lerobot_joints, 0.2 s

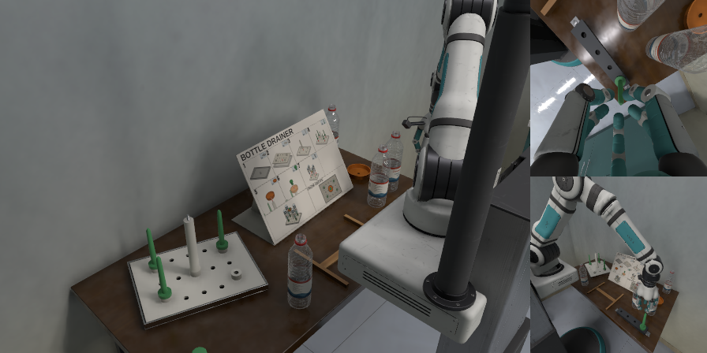R joints 63 35 102 0 43 29, 309 -476 193, 0 1 -100, -4 -100 -1, 32, tips 0 -24 147, 22 -7 146, 14 19 146, -14 19 147, -23 -8 147. Torso joints 835. Base. Camera -268 843 997, 60 -59 -54, -71 -70 -2
{"j1.pos": 62.5, "j2.pos": 35.4, "j3.pos": 102.2, "j4.pos": 0.4, "j5.pos": 42.9, "j6.pos": 29.4, "grip.pos": 20, "thumb_x.pos": 0.0, "thumb_y.pos": -23.7, "thumb_z.pos": 146.6, "index_x.pos": 22.3, "index_y.pos": -7.2, "index_z.pos": 146.4, "middle_x.pos": 13.7, "middle_y.pos": 19.3, "middle_z.pos": 146.4, "ring_x.pos": -14.0, "ring_y.pos": 19.4, "ring_z.pos": 146.7, "little_x.pos": -22.9, "little_y.pos": -7.6, "little_z.pos": 146.9, "t1.pos": 834.5, "forward.pos": 0.0, "left.pos": 0.0, "turn_left.pos": 0.0}

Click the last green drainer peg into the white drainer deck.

{"j1.pos": 64.0, "j2.pos": 37.5, "j3.pos": 99.1, "j4.pos": 0.0, "j5.pos": 43.5, "j6.pos": 28.2, "grip.pos": 20, "thumb_x.pos": 0.0, "thumb_y.pos": -23.7, "thumb_z.pos": 146.5, "index_x.pos": 22.0, "index_y.pos": -7.0, "index_z.pos": 146.3, "middle_x.pos": 13.7, "middle_y.pos": 19.4, "middle_z.pos": 146.4, "ring_x.pos": -13.6, "ring_y.pos": 18.8, "ring_z.pos": 146.1, "little_x.pos": -23.0, "little_y.pos": -7.8, "little_z.pos": 146.9, "t1.pos": 834.6, "forward.pos": -0.1, "left.pos": -0.2, "turn_left.pos": 0.0}
